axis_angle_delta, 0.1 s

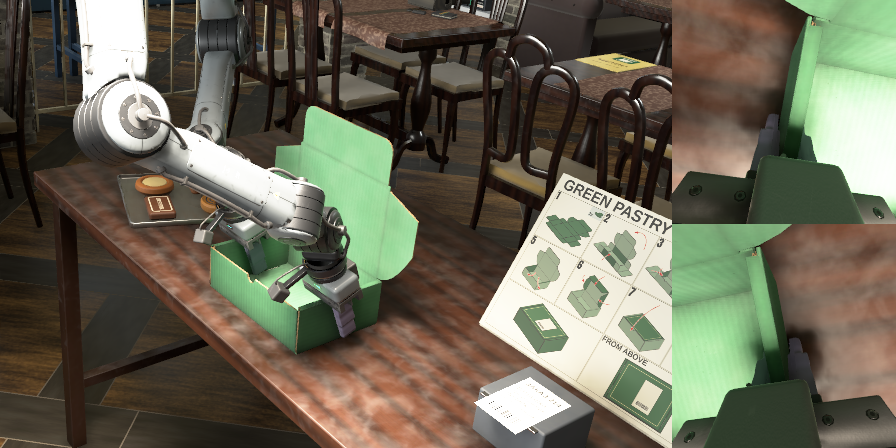R 402 -178 804, 26 25 -93, 71 -71 0, 13. L 221 -5 802, 24 25 -94, 71 -70 0, 13. Base. Camera 441 -1364 1545, -5 90 -43, 99 10 9

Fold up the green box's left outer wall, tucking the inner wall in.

right position: -0.1 0.3 0.5; rotation: 0.84 -0.54 0.02 1.1; gripper: 0.5
left position: 0.2 0.5 0.5; rotation: 0.72 -0.65 -0.24 1.7; gripper: 0.5
base: 0.0 0.0 0.0
